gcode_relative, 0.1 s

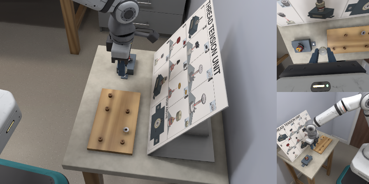R 484 324 95, 0 0 -100, 10 -100 0, 28. Camera 630 -259 718, -10 62 -78, 98 21 5

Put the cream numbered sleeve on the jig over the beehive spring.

G91 G1 X-2.2 Y20.7 Z2.4 A0.0 B0.0 C0.0 S0.0
